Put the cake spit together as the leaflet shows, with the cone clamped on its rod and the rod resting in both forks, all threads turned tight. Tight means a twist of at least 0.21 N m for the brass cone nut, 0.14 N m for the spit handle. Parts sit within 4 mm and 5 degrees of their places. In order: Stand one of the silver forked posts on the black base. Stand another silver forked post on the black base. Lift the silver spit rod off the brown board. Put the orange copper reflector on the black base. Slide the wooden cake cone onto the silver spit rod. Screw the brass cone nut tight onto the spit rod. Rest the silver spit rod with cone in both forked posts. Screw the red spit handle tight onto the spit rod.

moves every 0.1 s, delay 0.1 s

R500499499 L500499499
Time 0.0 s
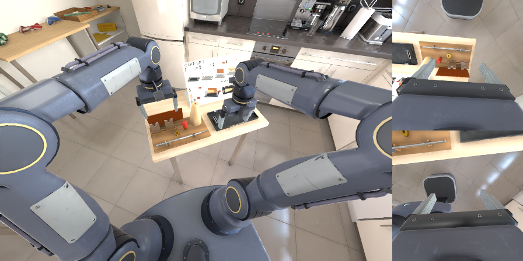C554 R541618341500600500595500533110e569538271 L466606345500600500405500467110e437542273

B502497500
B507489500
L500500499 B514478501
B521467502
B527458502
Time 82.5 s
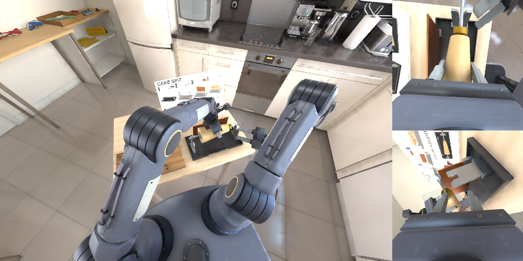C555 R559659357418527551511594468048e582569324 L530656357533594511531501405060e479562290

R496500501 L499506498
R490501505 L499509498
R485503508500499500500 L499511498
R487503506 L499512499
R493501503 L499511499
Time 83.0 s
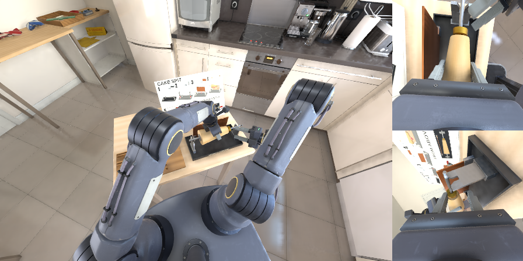C555 R554660360418527550511594468048e581570325 L530662357533594511532499405060e480564292

L499509499
L499506499
hold
hold
hold
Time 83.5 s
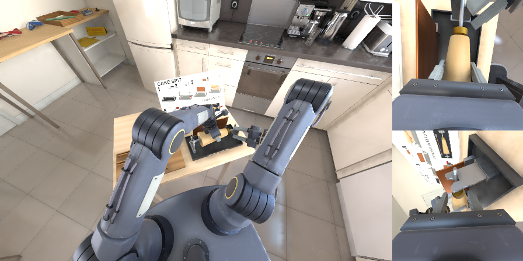C555 R554660360418527550511594468048e580570325 L530666357533594511532500405060e480566293

hold
hold
L498497498
L497497498
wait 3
R495500501
R491501503
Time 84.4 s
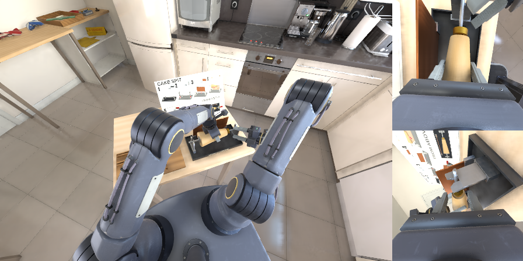C555 R554660360418527550511594468048e580570326 L530665357533594511532500405060e480566293

R486503505
R484504507
R485503506
R489502505
hold
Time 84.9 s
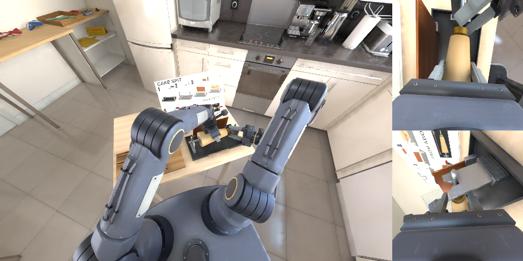C555 R547662363418526550511594468048e578571328 L530666357533594511532500405060e480566293

R498500500
hold
R499499499501501500493
hold
hold
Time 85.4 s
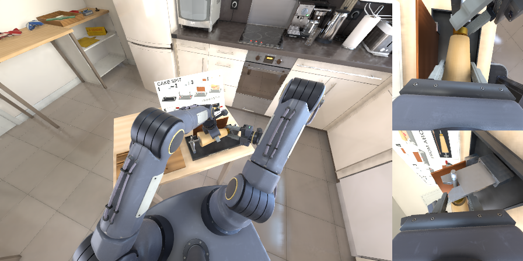C555 R546663364418526551510594468042e578571328 L530665357533594511532500405060e480566293

R500499498500499500493
hold
R500499499500500500493
hold
R499499499500500499493
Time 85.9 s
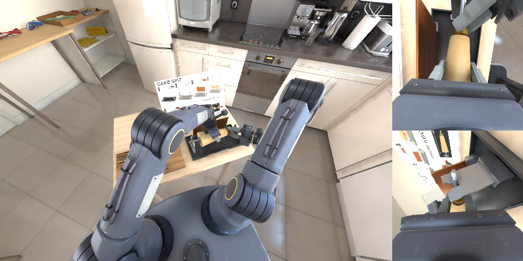C555 R546663364418526550510594468030e578571328 L530666357533594511532500405060e480566293

hold
R499499499500500500493
hold
R500499499
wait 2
R500499499499500499500
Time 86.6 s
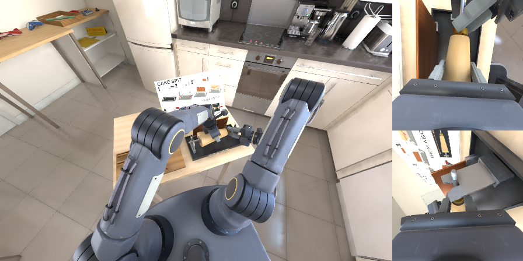C555 R546663364418526550511594468029e578571328 L530666357533594511532499405060e480566293

R501499499496500498500
R501499499492501497500
R501500499487501495500
R501500499484500494500
R501500499482500494500
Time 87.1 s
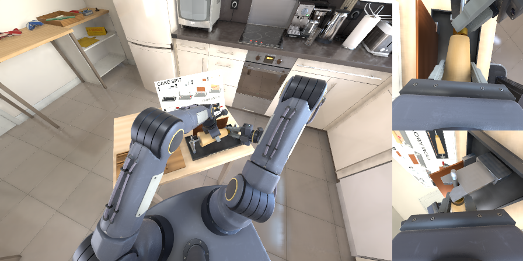C555 R547663364419536547515589457029e574565326 L530665357534594510532498405060e480566293

R501500498481501493500e480484495
R501500498481501493500
R501500498481500493500
R501500498480500493500
R501500498480500493500
